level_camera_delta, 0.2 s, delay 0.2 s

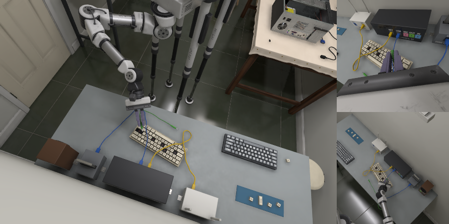R -50 794 333, 18 59 -79, -98 2 -21, 8. Base. Camera 945, 9 89 45, 100 -10 0

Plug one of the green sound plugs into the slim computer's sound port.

R469553447500536500492 B500500500
